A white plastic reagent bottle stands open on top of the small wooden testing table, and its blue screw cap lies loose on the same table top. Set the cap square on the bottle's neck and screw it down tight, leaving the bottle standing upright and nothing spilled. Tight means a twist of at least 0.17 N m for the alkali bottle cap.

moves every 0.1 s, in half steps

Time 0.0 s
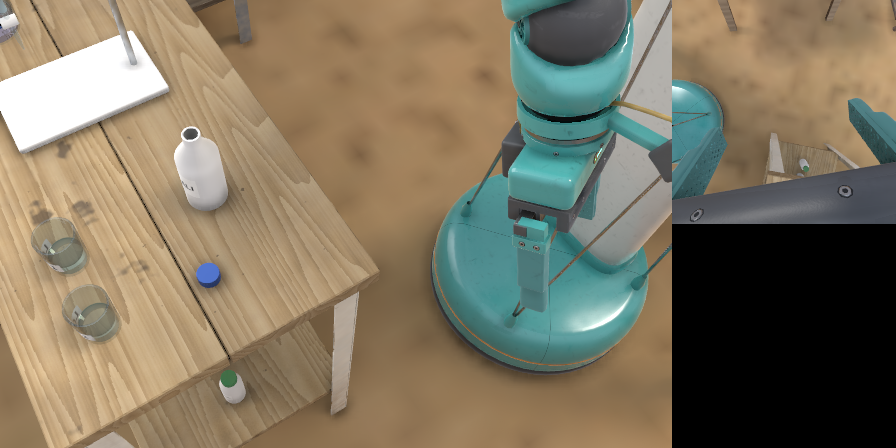C559 R551627321520593469445484418110e539583393

R502500500500500500496
R496506500498490504500
R488516500494474510492
R474528503490456516500e490524504
R464540505489440522496e488534502
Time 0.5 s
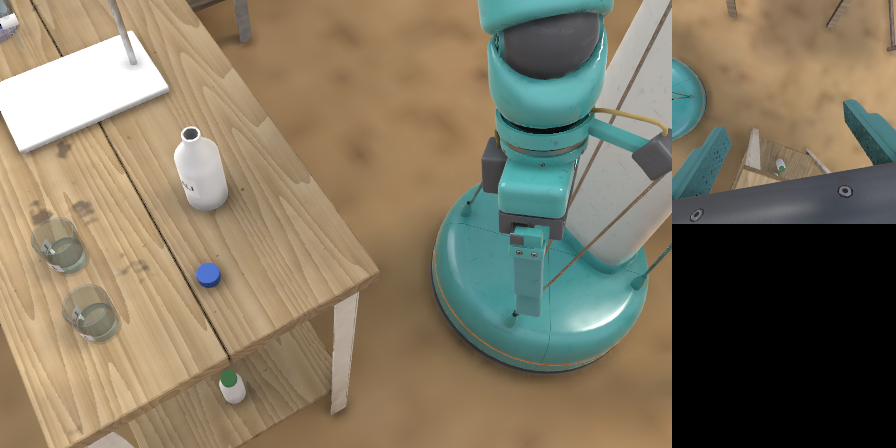C559 R547631321519593469468476408098e537586394

R458546505487432526500e486536504
R454548507487432528495e488536508
R452550509487432530500e490540508
R452550509489430530496e494542506
R452552511489430532500e494544504
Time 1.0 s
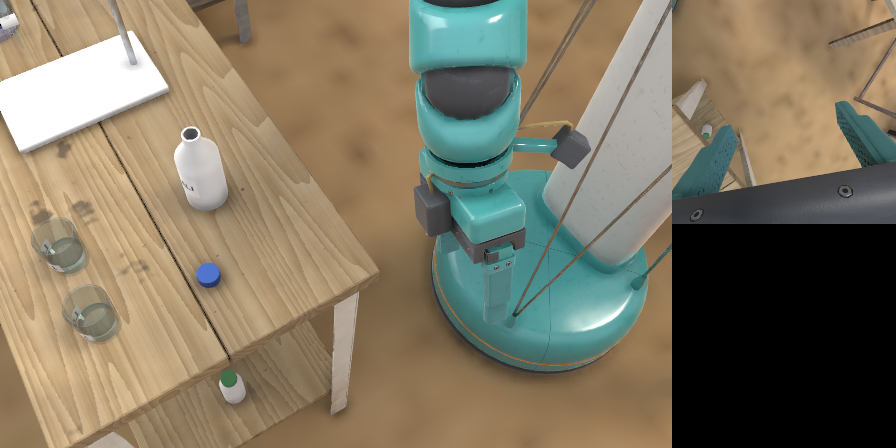C559 R534645323515594469535465413089e535596395

R450550513489432534496e500546506
R450552515491432534500e502548506
R446550515493432534496e504548504
R444552517495432536500e506548502
R446552517495432538496e508546504
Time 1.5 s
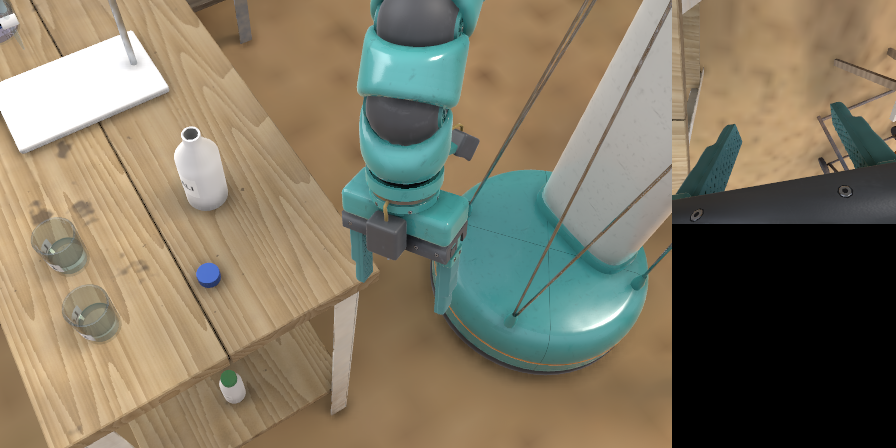C559 R519659327506595468588480456077e535609397

R448554521499434538500e512546506
R444552521499434540496e514548504
R445552523501434540500e514548504
R445550523503434542495e520548504
R445548525505436544500e528554495
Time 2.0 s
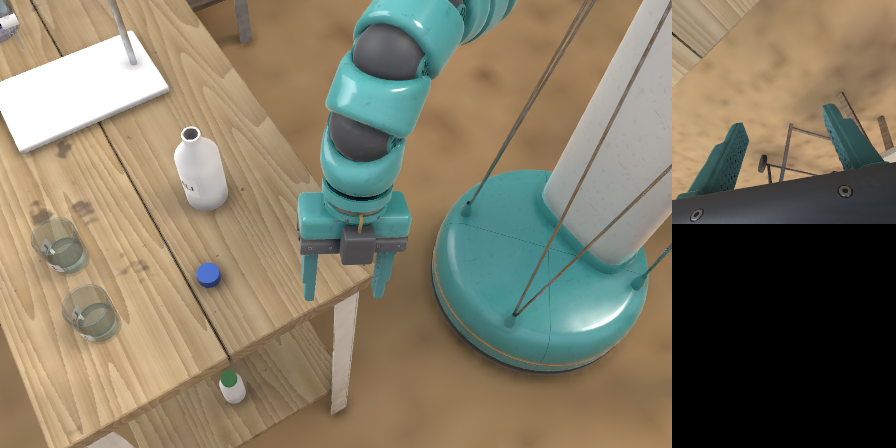C559 R503673333491594467598515515068e539621399

R445548527509438544496e534562487
R445550529511438544500e532570487
R445548531513438546496e524564495
R443544533515440548500
R447542533519442550496
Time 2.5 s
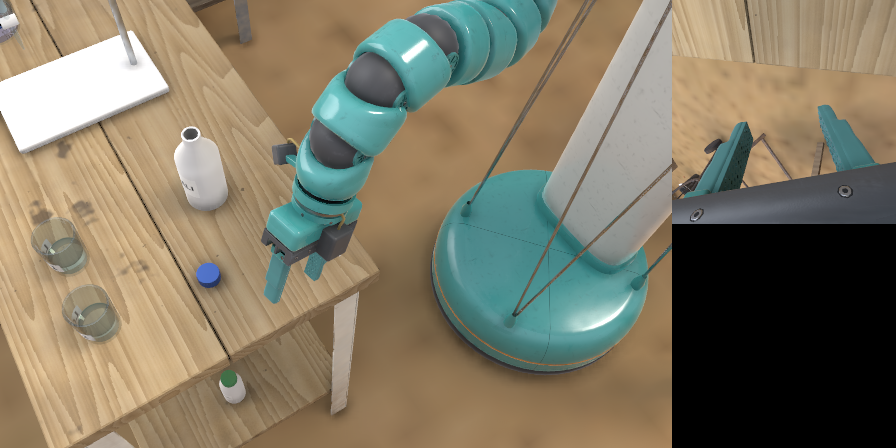C559 R488687342472591468562543566056e546637398

R445540535521444550500
R445536535523446549500
R447534537525448551500
R451530537527450553500
R455526539531452553500
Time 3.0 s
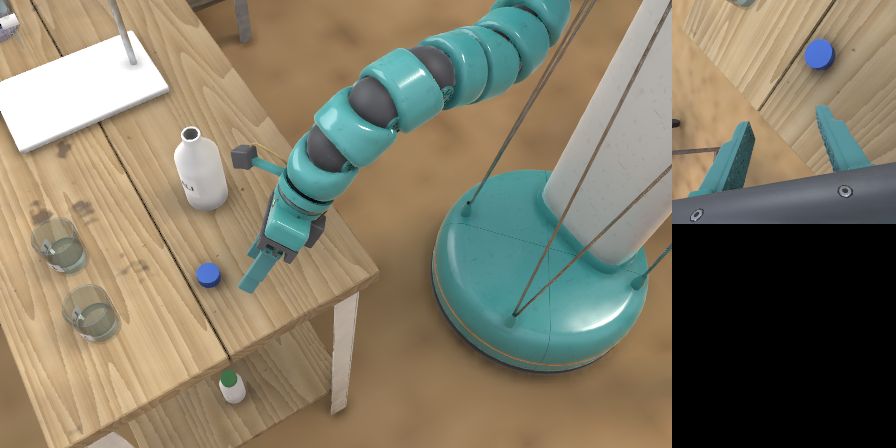C559 R474697352448580468502538593056e552650403

R457524541535456553500
R459516539533462549500
R467512535529468543500
R477506529523476537500
R486504520519484528500
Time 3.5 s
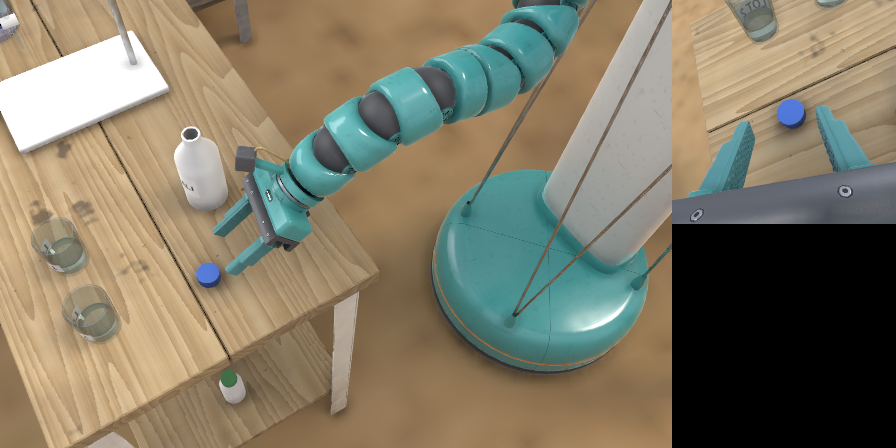C559 R465701361429564469464505593056e558663409

R492502512512490518500
hold
hold
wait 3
R504496498
hold
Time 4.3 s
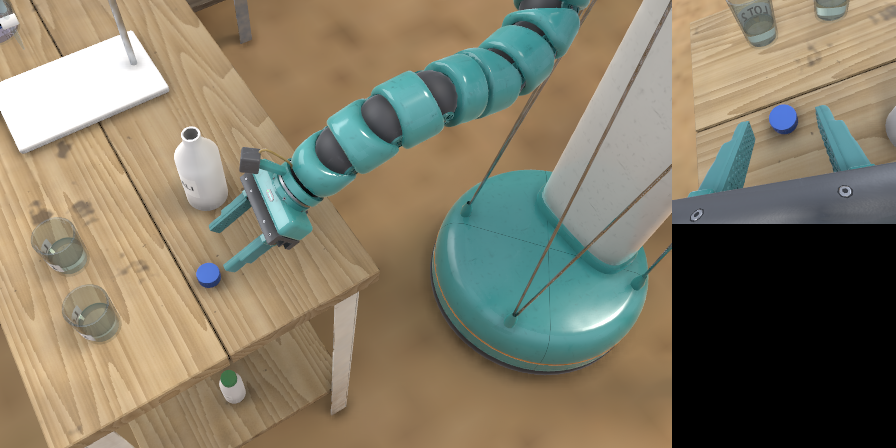C559 R464701362427561469461500592056e559665410

R504498500
hold
hold
R492510492
R484522486
R478532485
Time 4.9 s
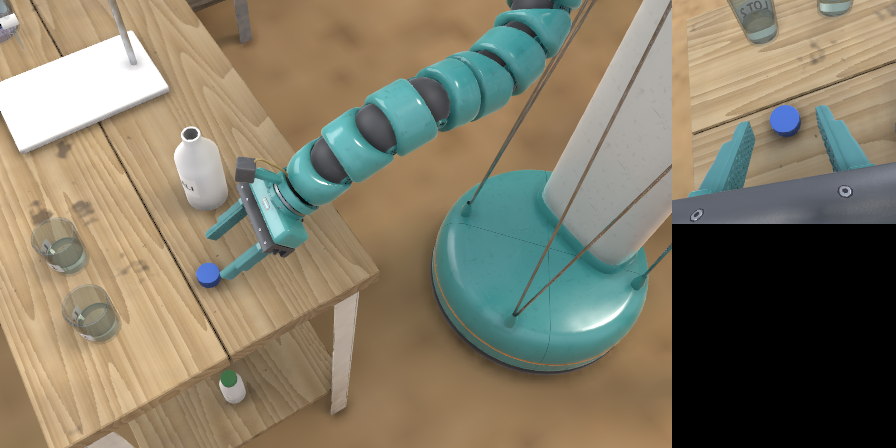C559 R462705360427561470461500592056e556666410

R476534485500500500495
R480534488500500500500
R484528492498500500489
R492522494
R494510498
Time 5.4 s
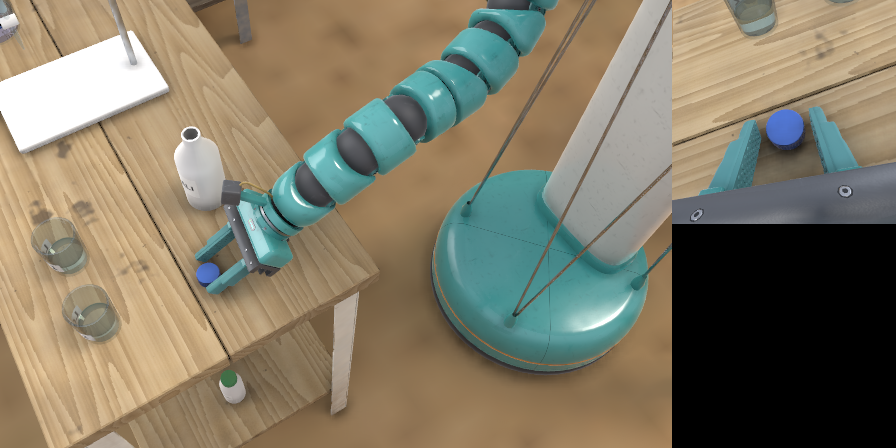C559 R457713358427561470462500592045e548669412

hold
R502500498
R502498498500500500460
R502498498502500500460
R502498500500500500490
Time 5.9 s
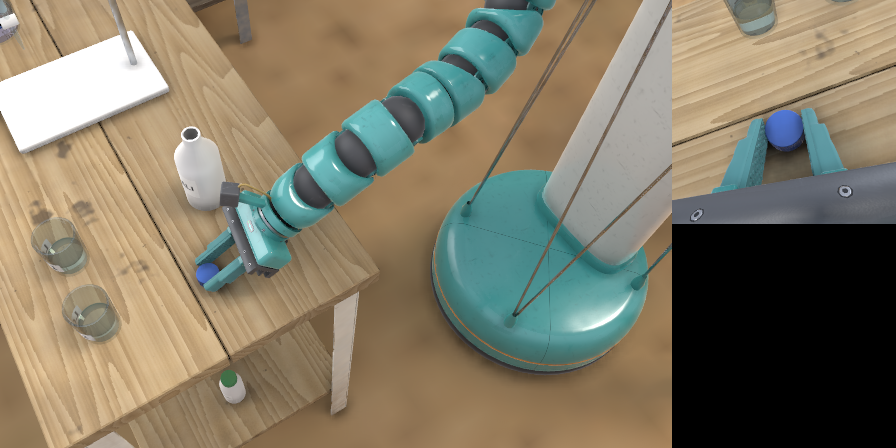C559 R457713357427561470462500592032e547669412

R502498500500500500490
R502498500500500500490
hold
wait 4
R502474502
R502448504500502502500
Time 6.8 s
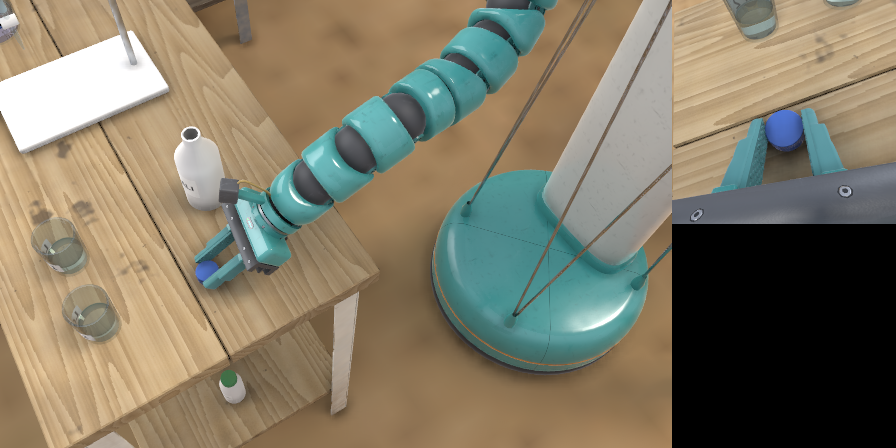C559 R457710358427562469461500592032e548668411

R500422510500506502500
R498406516500510500500
R499402524502514500500
R499400532502514500500
R499402538500514500500
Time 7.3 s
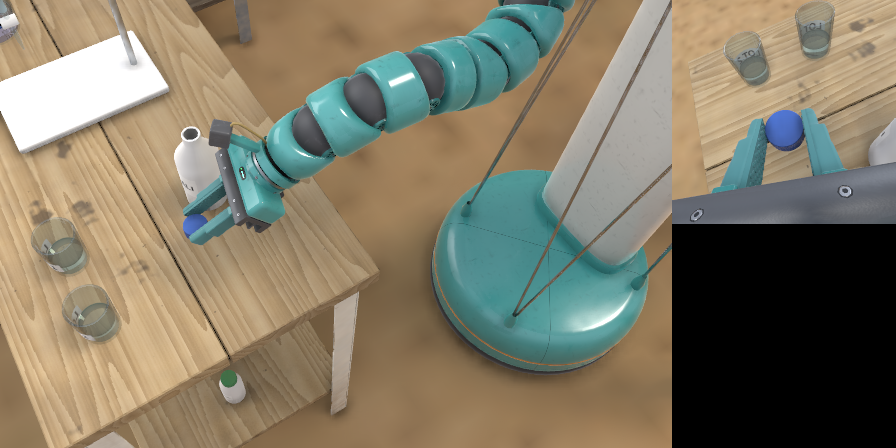C559 R456686364425561476470500595032e552659407

R501408544500514500500e510454484
R499420546502512502500
R501438544502510500500
R503458540
R505476534502504500500
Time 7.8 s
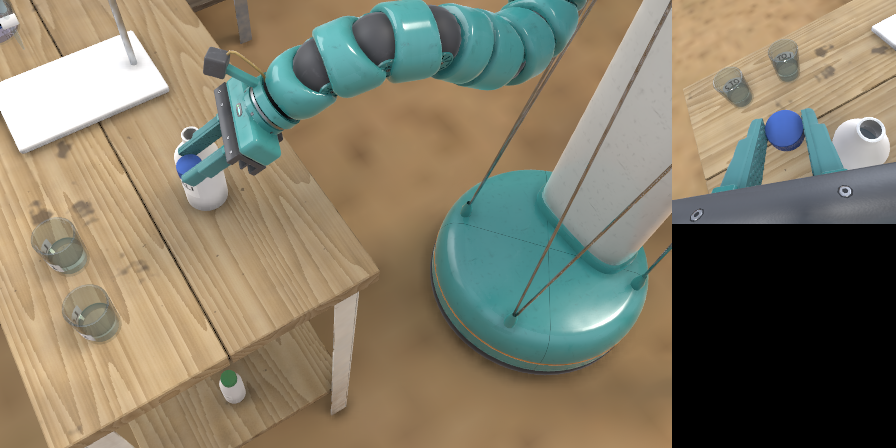C559 R456670375423562482478500598032e554650405

R502488520
hold
hold
hold
R500500518e488520516
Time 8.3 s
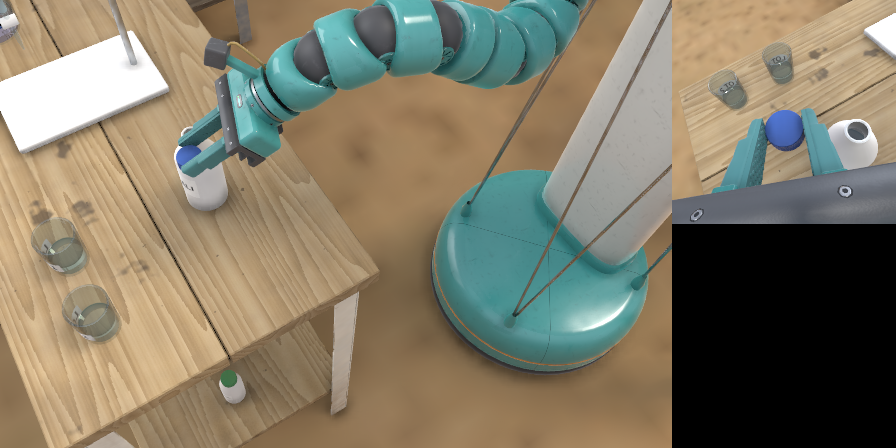C559 R456669377423562483479500598032e554650405

R497498536498500500500e477538535
R493498550e469542549
R489500560e467536557
R493512556e473534559
R495518546e481532552
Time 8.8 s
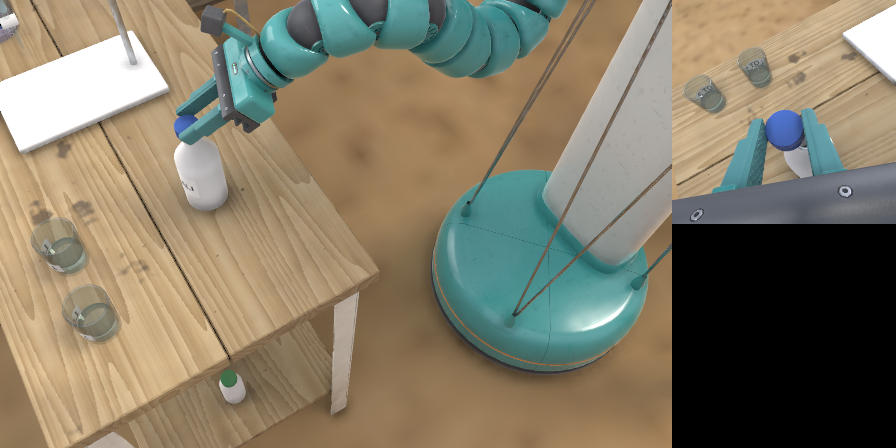C559 R453670391423561483479501598032e547660418

R499524526e489526538
R500520510e493520528
R502512502
R502504500
hold
hold
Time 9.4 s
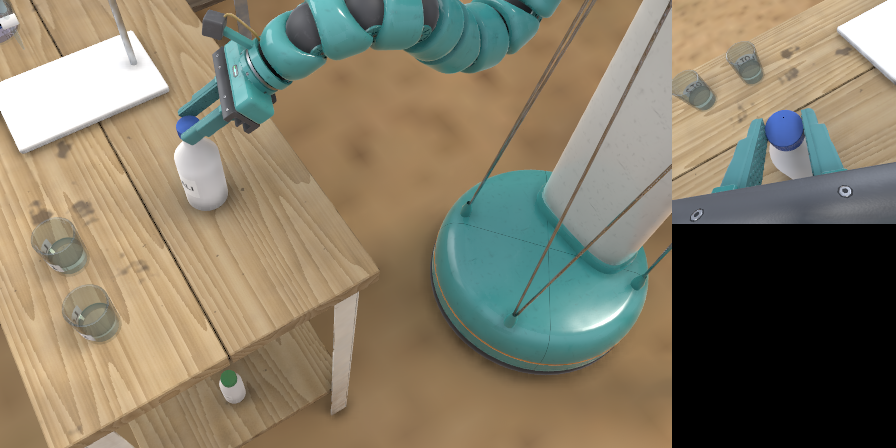C559 R453674394423561483479500598032e545664424

hold
R502500500
R502504500500500502500
R502508500e494510514
R502508500e490510518
R502508500e492508514
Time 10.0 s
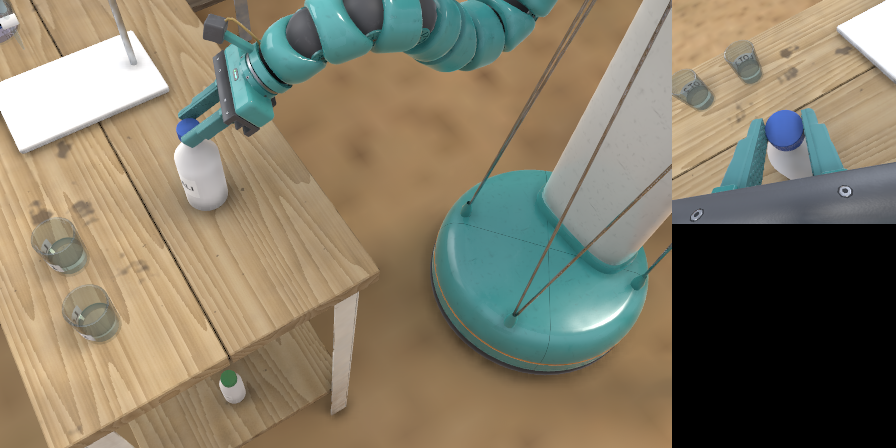C559 R452676394422561483479500598032e545666426

R504510500e494508512
R504508498e496506510
hold
hold
R502498500502500500519
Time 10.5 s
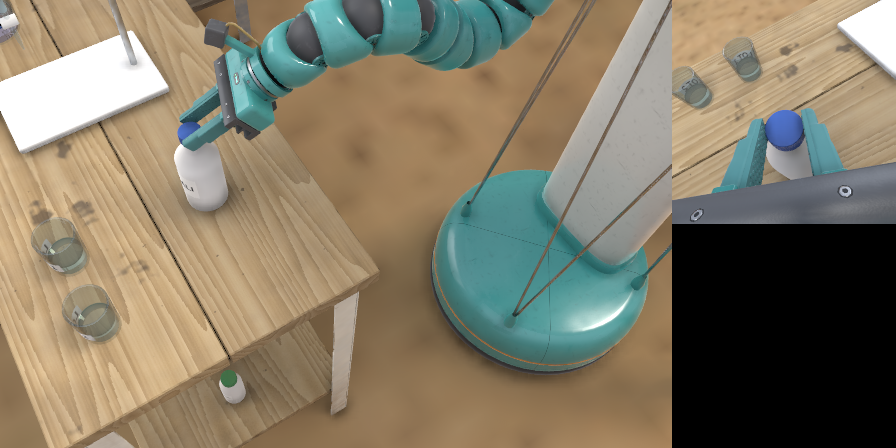C559 R452678394422561483479500598032e544667428

hold
R504498500500500500500
hold
hold
R502498500
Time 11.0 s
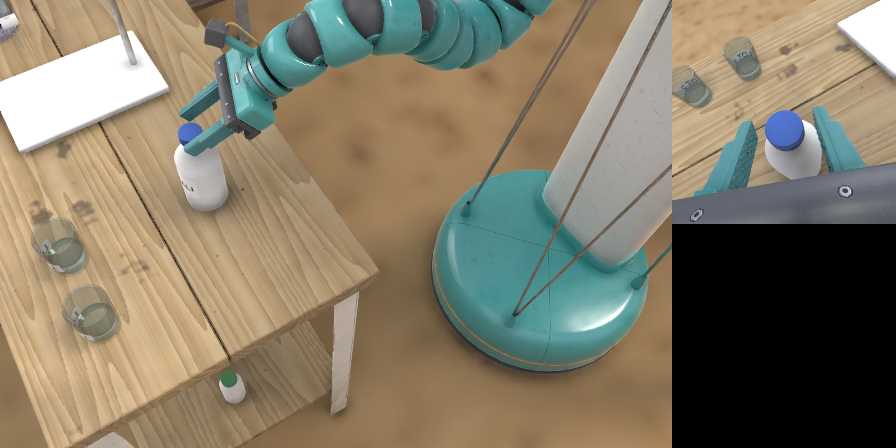C559 R453678394423561483479500598051e544667428

hold
R502498500502500496500
R502500500502500488500e474484499
R502502498503500478500
R500500498505500470500
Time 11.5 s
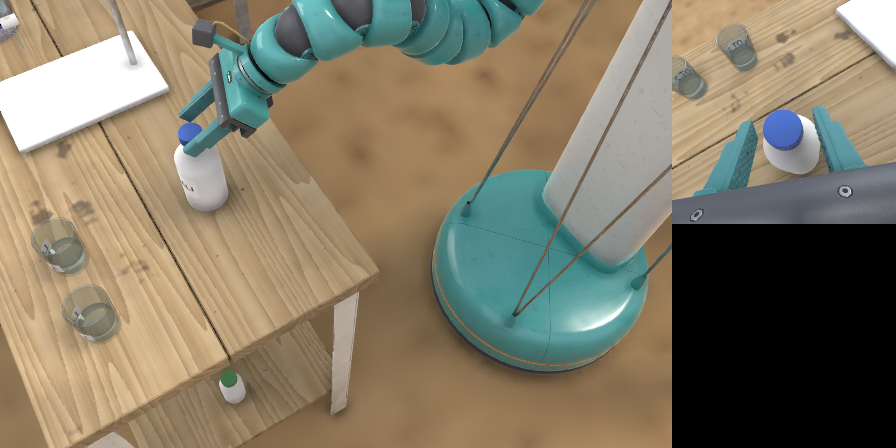C559 R452679394428568484479500598051e540664427

R502498498507500466500
R506500500509500466500
R504498498507500466500
R504502500507500464500
R504500500507500464500
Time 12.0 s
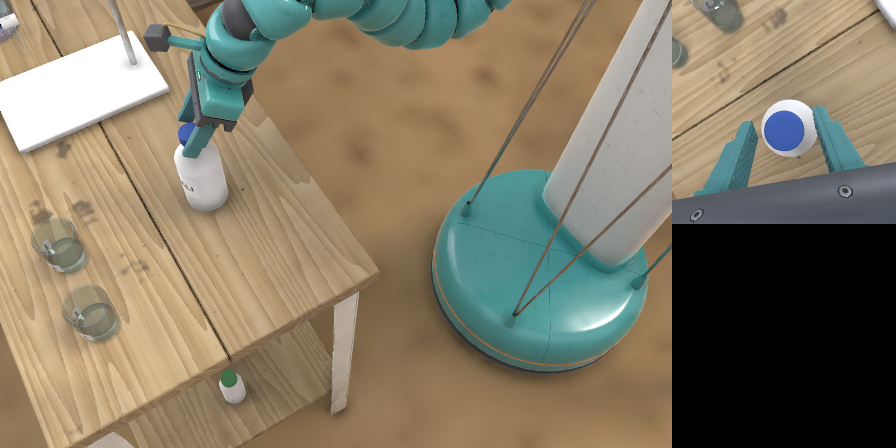C559 R452680394456589491479500598051e525650422

R506500502507500464500e447440479
R506500500507500466500e453434473
R506498498507500468500
R506494498505500470500
R504496500505500470500e438430519
